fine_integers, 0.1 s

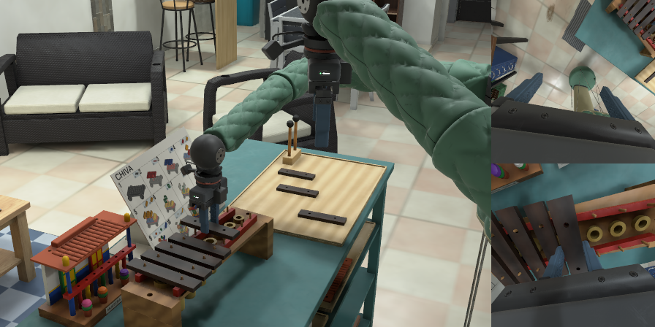R 839 -117 189, 0 -1 -100, -45 -90 0, 35. L 589 319 635, 0 0 -100, 0 -100 0, 110. Base. Camera 644 1303 1003, 6 -91 -41, -100 -7 0
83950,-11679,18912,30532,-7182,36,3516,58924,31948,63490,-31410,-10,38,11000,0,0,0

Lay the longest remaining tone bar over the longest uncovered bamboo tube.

84013,-11672,18138,30541,-7185,34,0,58923,31927,63508,-31397,-7,41,11000,-2,-2,1
